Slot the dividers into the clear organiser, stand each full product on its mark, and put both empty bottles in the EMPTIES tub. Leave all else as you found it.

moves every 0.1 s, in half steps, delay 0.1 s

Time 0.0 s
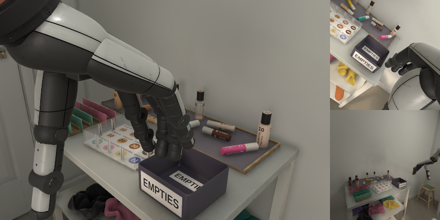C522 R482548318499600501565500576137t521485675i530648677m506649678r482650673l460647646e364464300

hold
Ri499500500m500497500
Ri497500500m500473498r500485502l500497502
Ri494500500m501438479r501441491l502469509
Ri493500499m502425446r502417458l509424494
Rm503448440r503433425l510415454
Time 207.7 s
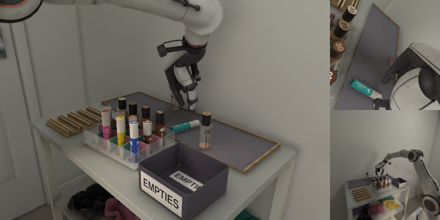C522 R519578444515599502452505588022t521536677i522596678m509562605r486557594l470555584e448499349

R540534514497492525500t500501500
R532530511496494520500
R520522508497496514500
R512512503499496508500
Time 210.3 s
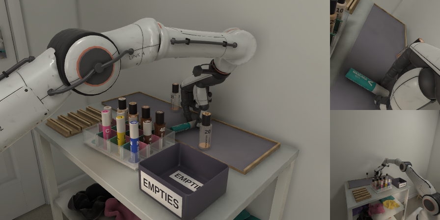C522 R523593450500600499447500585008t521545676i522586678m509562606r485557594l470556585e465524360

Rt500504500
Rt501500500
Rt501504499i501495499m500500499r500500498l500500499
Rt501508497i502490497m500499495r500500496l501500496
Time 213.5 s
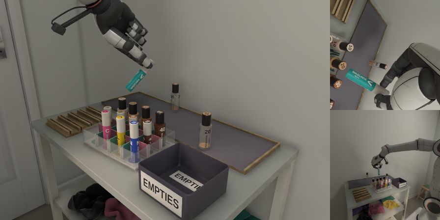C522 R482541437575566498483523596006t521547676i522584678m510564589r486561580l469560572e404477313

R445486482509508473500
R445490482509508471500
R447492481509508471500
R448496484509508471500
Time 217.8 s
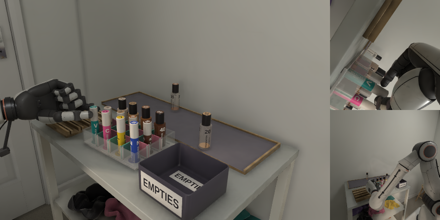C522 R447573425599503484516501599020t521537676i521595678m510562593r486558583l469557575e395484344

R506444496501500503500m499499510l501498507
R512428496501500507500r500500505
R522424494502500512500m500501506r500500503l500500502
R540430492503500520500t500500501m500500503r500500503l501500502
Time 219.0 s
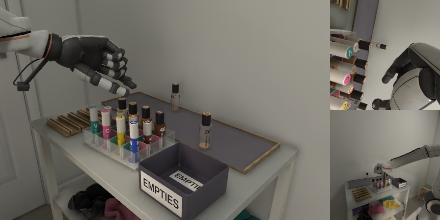C522 R479557421579560485518501598019t522539676i522596677m509562603r486557592l470556583e402477303

R565502489506500533500t500498500m500500501r500500501l500500501
R559502492506498528500i500502501m500500502
R555502492507500526500
R549502490506500524500
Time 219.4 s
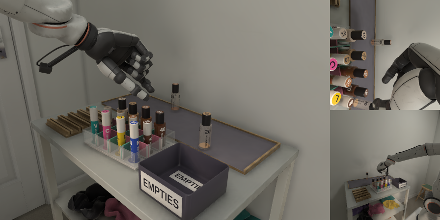C522 R489558419566574488517501598023t521536676i522598678m509561605r486557594l470556585e401477305

R547502491504500521500i500499500
R547502491504500521500
R546504493506500524500
R551504492506502524500t500502500i500498500
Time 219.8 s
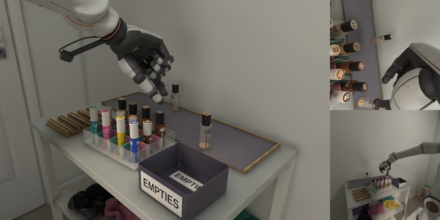C522 R499559418552585490517501598023t521535676i522598678m509561605r486557594l470556585e403477311

R558504491506502528500t500506499i500494499m500500498r500500498l500500498
R565506489505500530500t500501500i500499500m500501500r499500500l501500500
R569506489506500533500i499500500m500500501r500500501l500500501
R571506490507500535500i499500500r500500501l500500501
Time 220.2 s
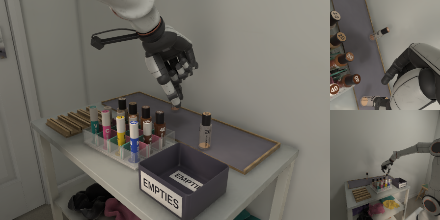C522 R511561416531595494518501598020t521538676i522596678m509562605r486557594l470556584e414478320

R572506488507500535500i499500500
R565508487507500531500
R556508490505502526500
R542506493503502519500
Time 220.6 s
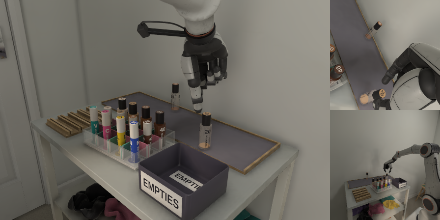C522 R525563414505600499518500598021t521537676i521596678m509561605r486557594l470556585e432483328

R526502495504500512500
R515500495501500507500
hold
hold
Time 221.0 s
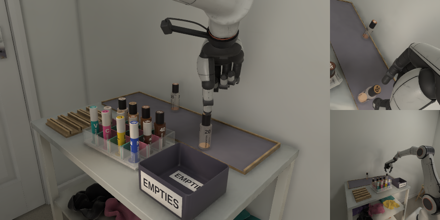C522 R528564414500600500518500598021t521537676i521596678m509561605r486557594l470556585e438486330

R498498499
hold
hold
R499502504
R498508510
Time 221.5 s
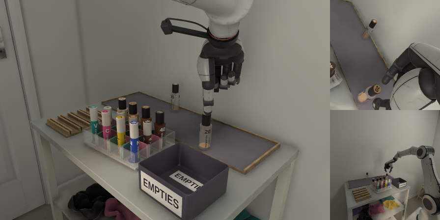C522 R528564415500600500518500598021t521537676i521596678m509561605r486557594l470556585e438486331

R499520514
R498526516
R498530510502500501500
R497530501t500503500i500496500
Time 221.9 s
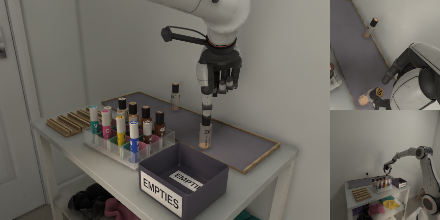C522 R528570418500600500518500598021t521537676i521596678m509561605r486557594l470556585e439487332

R500522496t500508500i501491500
R499512497t500501500i500497500
Rt500504499i500495498m500500498r500500498l501500499
R498500499t500501500i500497500m500501500r500499500l501500500
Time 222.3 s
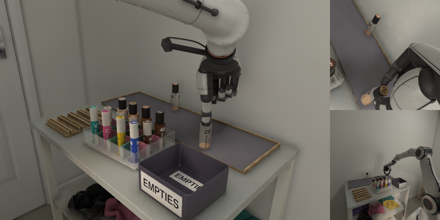C522 R528573418500600500518500598013t521541676i522590678m509562605r486557593l470556584e440487332

Rt500503500r500500501
Rt500502501i500498501r500500501
Rt500503500i501495500
Rt499500500i500498500
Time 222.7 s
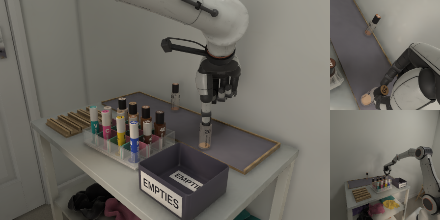C522 R528573418500600500518500598010t521544677i522587679m509562605r486557594l470556585e440487332

Rt500505498i500494498m500499499r500500498l500500499
Rt501510497i501491496m500499495r500500496l500500496
Rt502513496i502489496r500500496l501500496
Rm500500495r500500496l501501496
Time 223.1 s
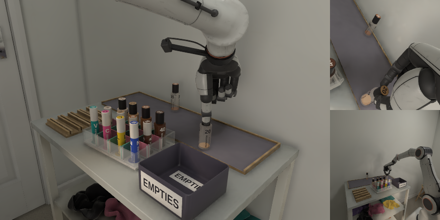C522 R528573418500600500518500598008t521544676i522585677m509562601r486557590l470556581e440487333

Rt501512497m500500495r500500496l501501496
Rr500500496
Rm500500496r500501496l500501497
Rm500500496r500501496l500501497
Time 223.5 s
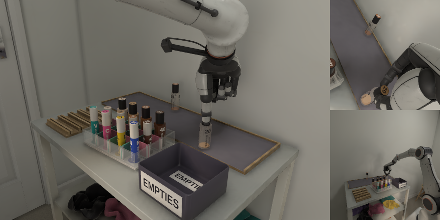C522 R528573418500600500518500598008t521545676i522585678m510562595r486557585l470557577e440487332

R499494497
R499486497t502511497m500500496r499501497l500501497
R495476491500498500500
R490466483500496500500m500501497r499502498l500501498
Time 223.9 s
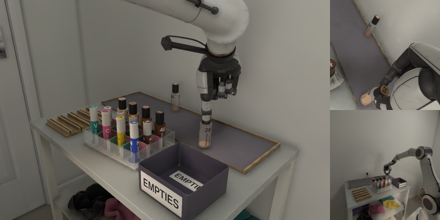C522 R528571417500600500518500598008t521545676i522585678m510562591r486558581l469558574e439487332

R483458467500494500500
R473456448500490500500m499502498r500502498l500501499
R466454435499486502500
R464454429499484502500
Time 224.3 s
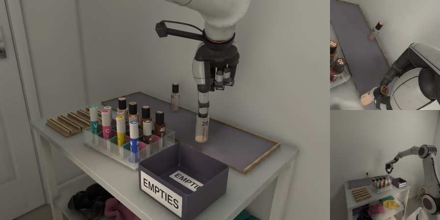C522 R522562407500600501510499599009t522545676i523585678m509564589r486560580l469560572e433483326

R463452427497484501500
R461454424497484503500
R460460423499484504500
R461470426499484504500
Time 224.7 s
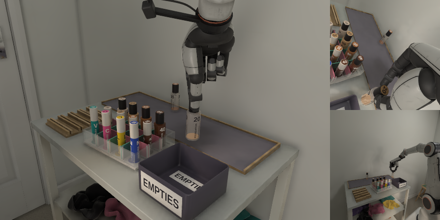C522 R514552391501600502498498600009t522545676i523585678m509564589r486560579l469560572e424480319

R468488440497486503500
R477512454497488503500
R485524473
R494522489
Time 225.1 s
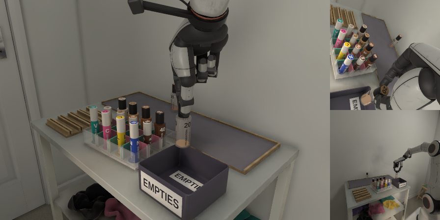C522 R509553381500600501491499600009t522545676i523585678m509564589r486560579l469560572e419479316

R499512497
hold
R498500499
hold
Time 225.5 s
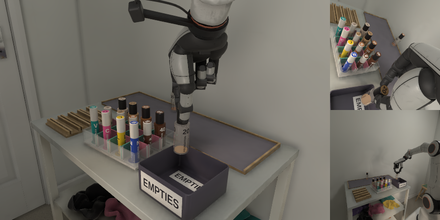C522 R509555381499600501490499600009t522545676i523585678m509564589r486560579l469560572e420479317

hold
R497500501499498497500
R493500501500498496500
R491516501500500496500
R493538501
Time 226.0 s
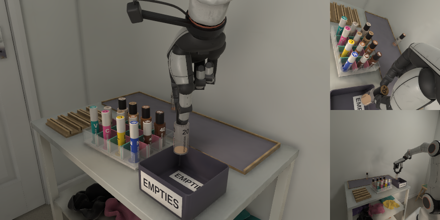C522 R508556381502600500490500599009t522545676i523585678m509564589r486560579l469560572e418478316

R497554501
R500560500
R501556498
R499550497
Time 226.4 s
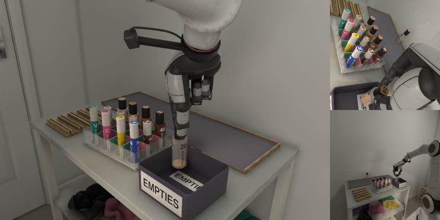C522 R508567381502600500490500599009t522545676i523585678m509564589r486560579l469560572e420479317

R498534499501498498500
R498522499
R500510500
hold
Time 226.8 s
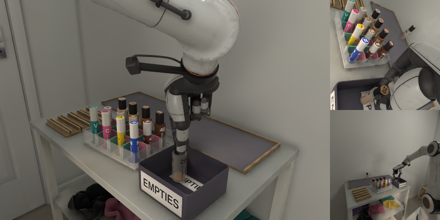C522 R508574381502600500489500599009t522545676i523585677m509564589r486560579l469560572e422479317

R498504499
hold
Rt502511497i501491497r500501500
Rt501505499i500496499
R498502499t500499500i500501500r500499500
Rr500499500
R498500499t500499500i500502500
Rt500498500i500502500
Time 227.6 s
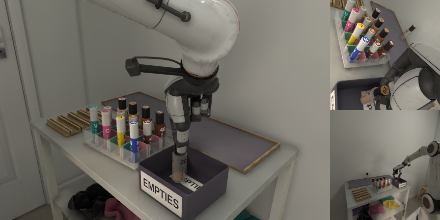C522 R508575381502600500489500599011t521543676i522587678m509564589r486560580l469560572e422479317

Rt500497500i499503500
R498494499t500491500i499510500m500500503r500499502l500499502
R500488500t500491500i499511500m500498510r500498509l501497507
R499470502500502500500t500494500m500496509r500499507l501498505
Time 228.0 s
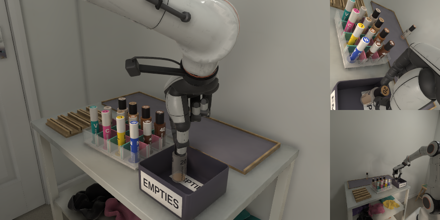C522 R507574382502600500489500599021t521537676i522594678m509564591r486559581l469559574e421479317

R499452508500504500500m500499509r500499504l501498507
R499442523501512503500i500501500m500502505r500500503l501499506
R498440542500520504500m500502505
R500456560500526506500m500500503r500500503
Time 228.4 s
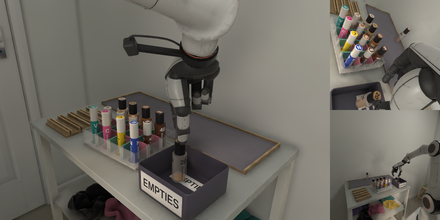C522 R508564385501600500496500600028t521533676i521600678m509563602r486558589l470556583e419478317

R498478575501532507500r500500503l500500501
R498496581503536508500m500499502
R500500582504536506500t501499500i500501500r500499503
R500502582504536506500t501500500i500499500
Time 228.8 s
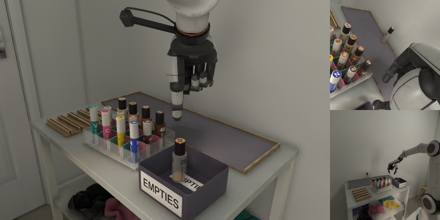C522 R507560404494600500524501597027t521533676i522601678m509561605r486557593l470556584e420479320

R498502579506536507500t500504500i500496500m500500499r499500499l501500499
R498504579507538505500t500501500i500499500m500501500r499500500l501500501
R499504577507536505500t500501500i500498500
R498502579507536505500t500505499i500495499m500500498r500501498l500500498
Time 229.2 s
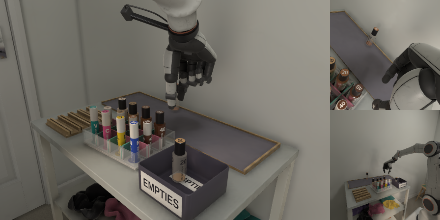C522 R507561422488599505549502587025t522534676i522599678m509562605r486557594l470556585e422480325

R498502579507536503500t500499500i500499500m500500501r500501500l500499500
R498502579509536504500t500503500i500497500m500500499r500500499l500500499
R498502579509536504500t499499501i499501501m500500502r500500502l500500502
R498504579509536504500t500502500i500497500m499500500r501500500l501500500
